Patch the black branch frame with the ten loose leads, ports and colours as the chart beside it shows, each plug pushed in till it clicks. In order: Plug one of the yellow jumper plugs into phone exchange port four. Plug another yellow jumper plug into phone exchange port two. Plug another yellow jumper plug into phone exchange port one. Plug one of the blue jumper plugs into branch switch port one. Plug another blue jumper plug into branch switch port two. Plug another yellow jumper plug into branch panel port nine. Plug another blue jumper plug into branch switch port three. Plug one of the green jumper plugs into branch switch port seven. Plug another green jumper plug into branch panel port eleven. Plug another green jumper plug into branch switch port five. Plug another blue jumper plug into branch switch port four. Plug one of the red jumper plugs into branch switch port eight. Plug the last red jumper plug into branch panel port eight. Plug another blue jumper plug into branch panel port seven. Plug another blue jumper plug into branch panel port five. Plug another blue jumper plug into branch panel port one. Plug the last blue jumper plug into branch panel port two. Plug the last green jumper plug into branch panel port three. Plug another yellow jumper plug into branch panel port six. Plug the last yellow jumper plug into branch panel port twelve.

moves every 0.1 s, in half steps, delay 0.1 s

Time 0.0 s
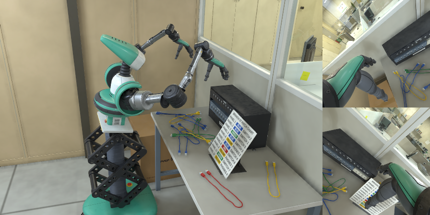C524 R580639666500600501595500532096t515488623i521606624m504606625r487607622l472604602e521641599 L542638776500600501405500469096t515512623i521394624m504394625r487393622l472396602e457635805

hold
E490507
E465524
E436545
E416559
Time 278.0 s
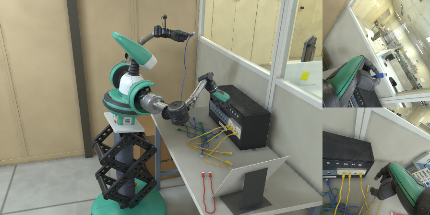C524 R593682657506598520596500473014t515526624i515567625m507544574r490540566l479539559e525656581 L551598762592510462465477409001t513464623i516442625m507455563r490458556l478458551e449633808

hold
hold
hold
hold
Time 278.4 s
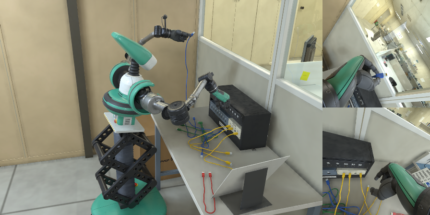C524 R593682657506598520596500473014t515526624i515567625m507544574r490540566l479539559e525656581 L551598762592510462465477409001t513464623i516442625m507455563r490458556l478458551e449633808

hold
hold
hold
hold
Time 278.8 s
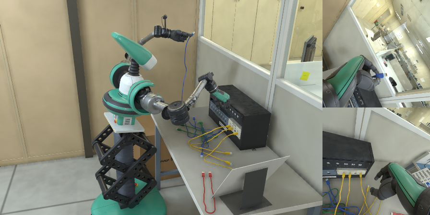C524 R593682657506598520596500473014t515526624i515567625m507544574r490540566l479539559e525656581 L551598762592510462465477409001t513464623i516442625m507455563r490458556l478458551e449633808

hold
hold
hold
hold
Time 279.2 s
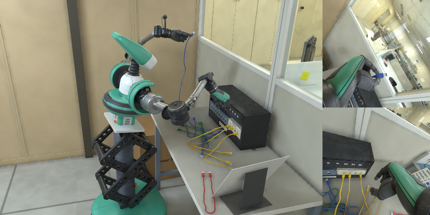C524 R593682657506598520596500473014t515526624i515567625m507544574r490540566l479539559e525656581 L551598762592510462465477409001t513464623i516442625m507455563r490458556l478458551e449633808

hold
hold
hold
hold
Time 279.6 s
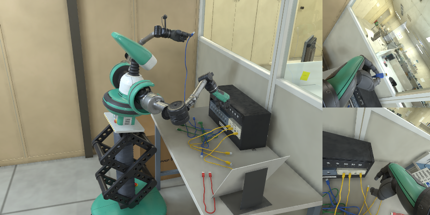C524 R593682657506598520596500473014t515526624i515567625m507544574r490540566l479539559e525656581 L551598762592510462465477409001t513464623i516442625m507455563r490458556l478458551e449633808

hold
hold
hold
hold
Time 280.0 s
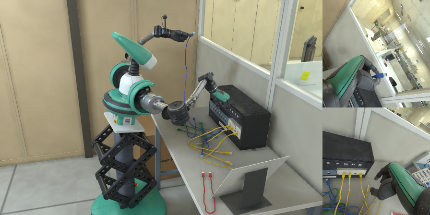C524 R593682657506598520596500473014t515526624i515567625m507544574r490540566l479539559e525656581 L551598762592510462465477409001t513464623i516442625m507455563r490458556l478458551e449633808

hold
hold
hold
hold
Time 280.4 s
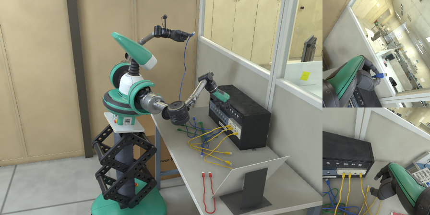C524 R593682657506598520596500473014t515526624i515567625m507544574r490540566l479539559e525656581 L551598762592510462465477409001t513464623i516442625m507455563r490458556l478458551e449633808

hold
hold
hold
hold
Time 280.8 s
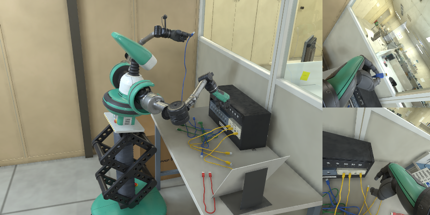C524 R593682657506598520596500473014t515526624i515567625m507544574r490540566l479539559e525656581 L551598762592510462465477409001t513464623i516442625m507455563r490458556l478458551e449633808

hold
hold
hold
hold
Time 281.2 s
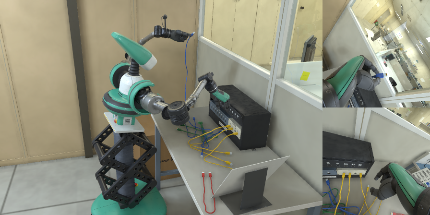C524 R593682657506598520596500473014t515526624i515567625m507544574r490540566l479539559e525656581 L551598762592510462465477409001t513464623i516442625m507455563r490458556l478458551e449633808

hold
hold
hold
hold
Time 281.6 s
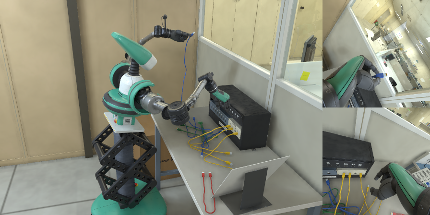C524 R593682657506598520596500473014t515526624i515567625m507544574r490540566l479539559e525656581 L551598762592510462465477409001t513464623i516442625m507455563r490458556l478458551e449633808

hold
hold
hold
hold
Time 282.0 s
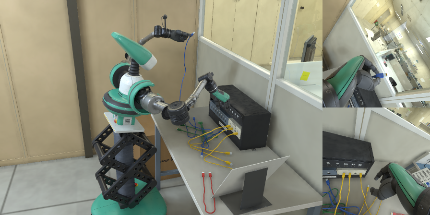C524 R593682657506598520596500473014t515526624i515567625m507544574r490540566l479539559e525656581 L551598762592510462465477409001t513464623i516442625m507455563r490458556l478458551e449633808

hold
hold
hold
hold
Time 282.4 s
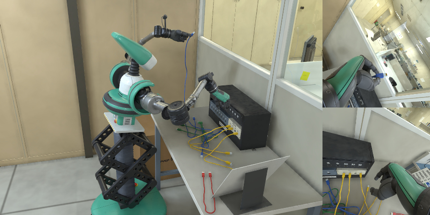C524 R593682657506598520596500473014t515526624i515567625m507544574r490540566l479539559e525656581 L551598762592510462465477409001t513464623i516442625m507455563r490458556l478458551e449633808

hold
hold
hold
hold
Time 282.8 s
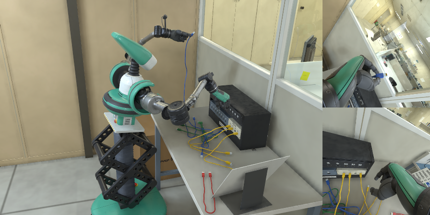C524 R593682657506598520596500473014t515526624i515567625m507544574r490540566l479539559e525656581 L551598762592510462465477409001t513464623i516442625m507455563r490458556l478458551e449633808

hold
hold
hold
hold
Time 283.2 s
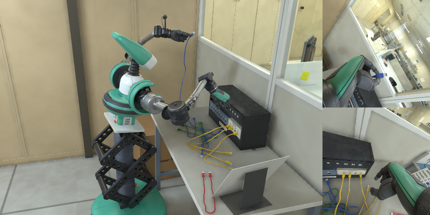C524 R593682657506598520596500473014t515526624i515567625m507544574r490540566l479539559e525656581 L551598762592510462465477409001t513464623i516442625m507455563r490458556l478458551e449633808

hold
L498498504
L499498508500498500500 B499498499
L499500513 B498496497
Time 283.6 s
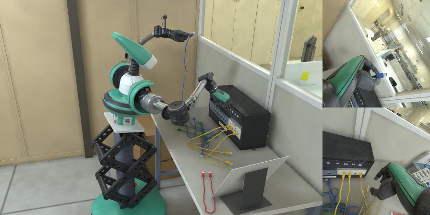C524 R593682657506598520596500473014t515526624i515567625m507544574r490540566l479539559e525656581 L551598762592510462465477409001t513464623i516442625m507455563r490458556l478458551e449633808

L498500514 B496495496
L497498516502498501500 B496494495
L494498524 B495493494
L493498530500496500500 B494492493
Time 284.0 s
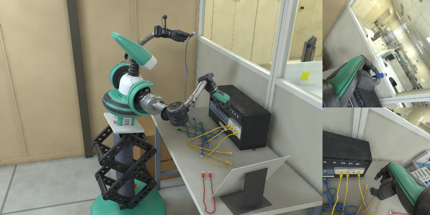C524 R593682653506598520596500472014t515526624i515567625m507544574r490540566l479539559e523656578 L551598762592510462465477409001t513464623i516442625m507455563r490458556l478458551e448634807

L496500535 B493490492
L493500536500496500500 B493489492
L495500537500496500500 B492488491
L494498541500496500500 B491488490
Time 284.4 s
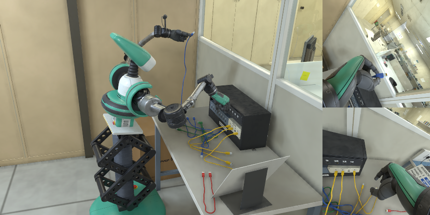C524 R591682645506598520595500470014t515526624i515567625m507544574r490540566l479539559e520656572 L551598763592510463466477409001t513464623i516442625m507455563r490458556l478458551e447637803

L492498546500496500500 B491487489
L491498546500496500500 B491487489
L492500548500494500500 B491486489
L494500549500494500500 B490486489
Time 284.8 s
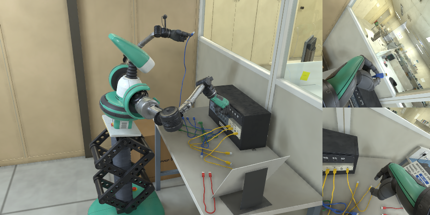C524 R588682635507598520594500467014t515526624i515567625m507544574r490540566l479539559e515656564 L550598762592510462465477409001t513464623i516442625m507455563r490458556l478458551e446640799

L493500548 B490485489
L491498548500496500500 B490486489
L491498550500494500500e477510505 B491486489
L494500549500494500500e478506503 B490486489
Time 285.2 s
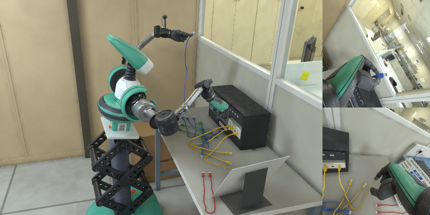C524 R585682623508598519593500464014t515526624i515567625m507544574r490540566l479539559e510656554 L550598762592510463466477409001t513464623i516442625m507455563r490458556l478458551e444643793

L493500546 B491486489
L493498542500496500500 B491487490
L493498542500496500500 B492488490
L496500541500496500500 B492489491
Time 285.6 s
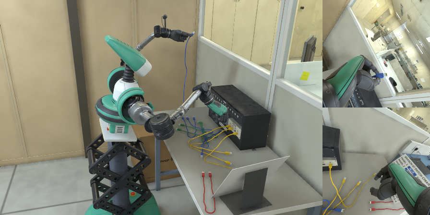C524 R582682612508598519592500461014t515526624i515567625m507544574r490540566l479539559e505656546 L551598762592510463466477409001t513464623i516442625m507455563r490458556l478458551e442644787

L493500536500496500500 B493490492
L495500532 B494491493
L497498526500498500500 B495492493
L497498524500498500500 B495493494
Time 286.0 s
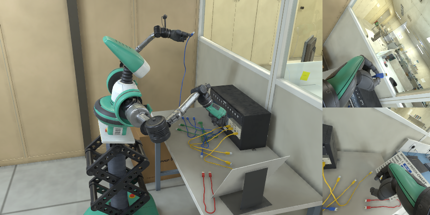C524 R579682604509598519591500459014t515526624i515567625m507544574r490540566l479539559e500656539 L550598762592510463466477409001t513464623i516442625m507455563r490458556l478458551e442646783

L499500520500498500500 B496494496
L496500514 B497496497
L497500510500498500500
B499499499
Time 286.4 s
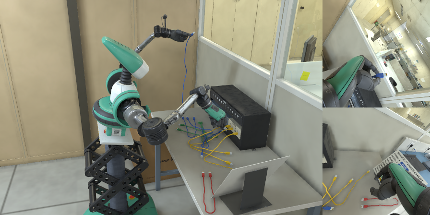C524 R578682599509598519590500457014t515526624i515567625m507544574r490540566l479539559e498656536 L551598762592510462465477409001t513464623i516442625m507455563r490458556l478458551e441647780

hold
hold
hold
hold
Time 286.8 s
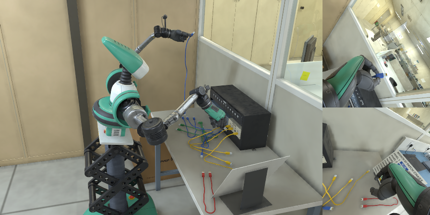C524 R578682599509598519590500457014t515526624i515567625m507544574r490540566l479539559e497656535 L551598762592510463466477409001t513464623i516442625m507455563r490458556l478458551e441647780

hold
hold
hold
hold
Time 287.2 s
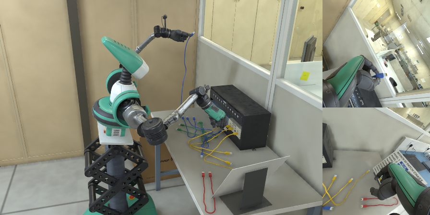C524 R577682599509598519590500457014t515526624i515567625m507544574r490540566l479539559e497656535 L551598762592510463466477409001t513464623i516442625m507455563r490458556l478458551e441647780

hold
hold
hold
hold
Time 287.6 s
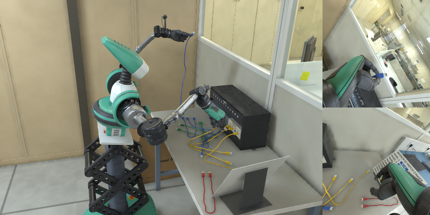C524 R577682599509598519590500457014t515526624i515567625m507544574r490540566l479539559e497656535 L551598762592510463466477409001t513464623i516442625m507455563r490458556l478458551e441647780

hold
hold
hold
hold
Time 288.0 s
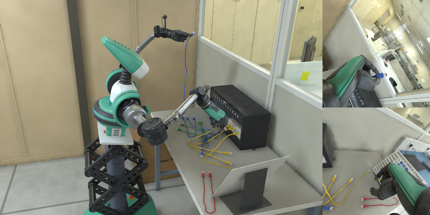C524 R577682599509598519590500457014t515526624i515567625m507544574r490540566l479539559e497656535 L551598762592510463466477409001t513464623i516442625m507455563r490458556l478458551e441647780

hold
hold
hold
hold
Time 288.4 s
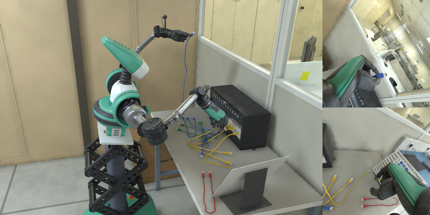C524 R577682599509598519590500457014t515526624i515567625m507544574r490540566l479539559e497656535 L551598762592510463466477409001t513464623i516442625m507455563r490458556l478458551e441647780

hold
hold
hold
hold
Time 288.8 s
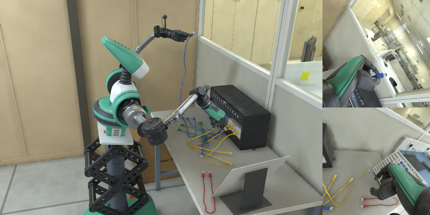C524 R577682599509598519590500457014t515526624i515567625m507544574r490540566l479539559e497656535 L551598762592510463466477409001t513464623i516442625m507455563r490458556l478458551e441647780

hold
hold
hold
hold
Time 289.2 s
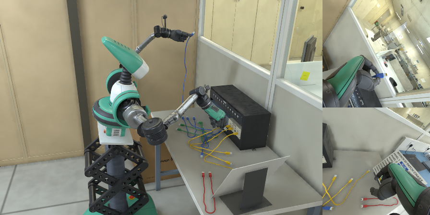C524 R577682599509598519590500457014t515526624i515567625m507544574r490540566l479539559e497656535 L551598762592510463466477409001t513464623i516442625m507455563r490458556l478458551e441647780

hold
hold
hold
hold
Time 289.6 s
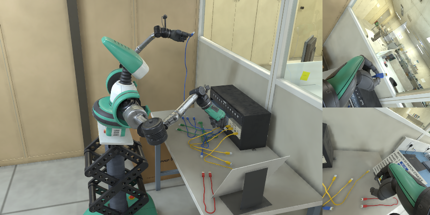C524 R577682599509598519590500457014t515526624i515567625m507544574r490540566l479539559e497656535 L551598762592510463466477409001t513464623i516442625m507455563r490458556l478458551e441647780

L497500495
L495500488
L491502479500498500500
L489502472502496501500
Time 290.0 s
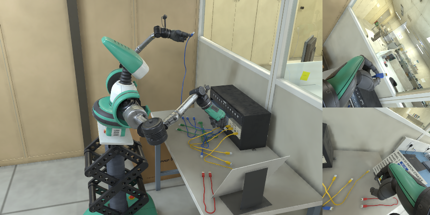C524 R577682599509598519590500457014t515526624i515567625m507544574r490540566l479539559e497656535 L550598761592510463466477409001t513464623i516442625m507455563r490458556l478458551e441647780

L487504463
L485504457502498501500
L483506448502496499500
L480508441502496499500
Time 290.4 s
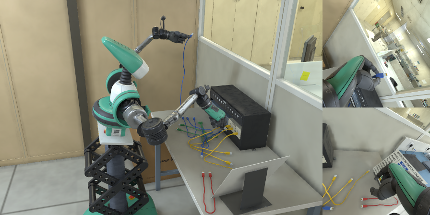C524 R577682599509598519590500457014t515526624i515567625m507544574r490540566l479539559e497656535 L547599754593511465468478408001t513464623i516442625m507455563r490458556l478458551e441646779

L480508437502496501500
L478508436502494501500
L478508436504494501500
L478508436504496499500
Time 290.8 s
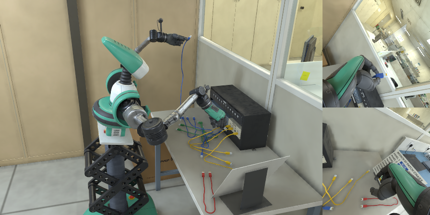C524 R577682599509598519590500457014t515526624i515567625m507544574r490540566l479539559e497656535 L543601741594511469471480406001t513464623i516442625m507455563r490458556l478458551e444644779

L478508436502496499500
L478508436502496501500e523468485
L480506437502496501500
L479506439502496501500
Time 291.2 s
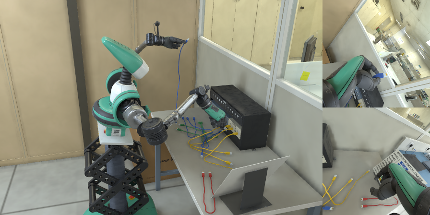C524 R577682599509598519590500457014t515526624i515567625m507544574r490540566l479539559e497656535 L538602728595511472474482405001t513464623i516442625m507455563r490458556l478458551e448639777

L481508445502496501500
L484506452502496501500
L486504461502496501500
L488504468
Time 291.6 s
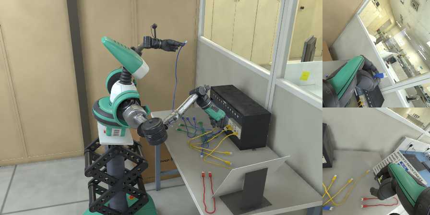C524 R577682598509598519590500457014t515526624i515567625m507544574r490540566l479539559e497656535 L535604717596511476477483404001t513464623i516442625m507455563r490458556l478458551e454633773

L492502475502498501500
L496502484
L499506502502498501500
L502514517501496502500
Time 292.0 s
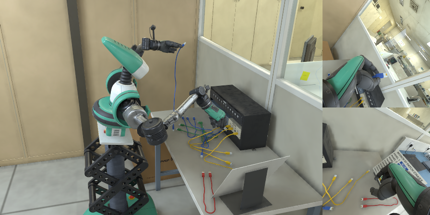C524 R577682598509598519590500457014t515526624i515567625m507544574r490540566l479539559e497656535 L533605712597511477479484403001t513464623i516442625m507455563r490458556l478458551e457629770

L504528538500492506500
L508538556502490509500
L516546571501486511500
L520548580503484513500
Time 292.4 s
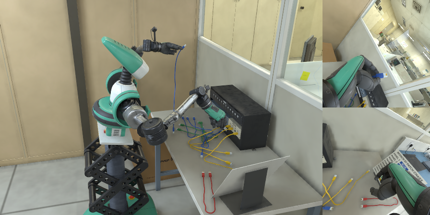C524 R577682598509598519590500457014t515526624i515567625m507544574r490540566l479539559e497656535 L534610719597515482484485402001t513464623i516442625m507455563r490458556l478458551e455633773

L521552584502482515500e470534521
L521558584502484515500e469534517
L522564582503484513500e471536515
L522572582501484513500
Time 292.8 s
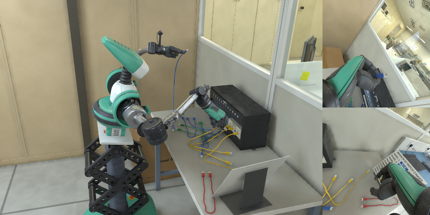C524 R578682599509598519590500457014t515526624i515567625m507544574r490540566l479539559e497656535 L538621736597525493497485401001t513464623i516442625m507455563r490458556l478458551e449641777

L520580582501484513500
L518588581501484513500
L513594578499484512500
L507596576499484512500
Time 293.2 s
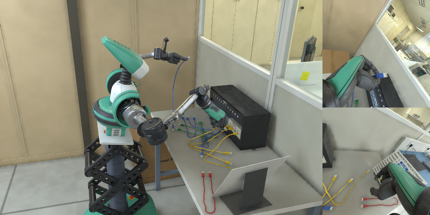C524 R578682599509598519590500457014t515526624i515567625m507544574r490540566l479539559e497656535 L542638754594533504509487401001t513464623i516442625m507455563r490458556l478458551e443649780

L498600572499484512500
L494600569501484513500
L498598564501486513500
L507594558498486514500
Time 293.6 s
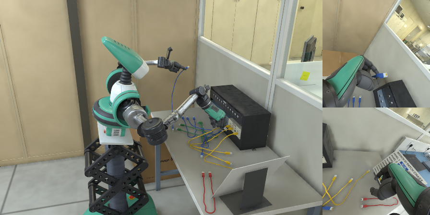C524 R577682599509598519590500457014t515526624i515567625m507544574r490540566l479539559e497656535 L543659769590541514521487403001t513464623i516442625m507455563r490458556l478458551e436657781

L523590539498488516500
L537588516497490520500e554492500
L553586489496492522500
L563582471496492524500
